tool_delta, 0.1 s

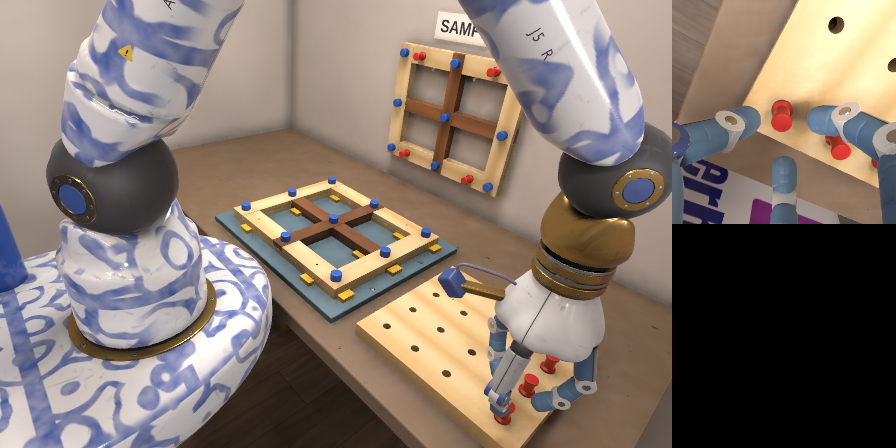R 211 359 283, -1 100 0, 76 1 65, 36, tips 0 -26 146, 22 13 146, -23 13 147. Base. Camera 1276, 3 51 86, 100 -6 0

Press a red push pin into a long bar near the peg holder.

R501499503500500500494t500503501i497499501m504498500 B500500500
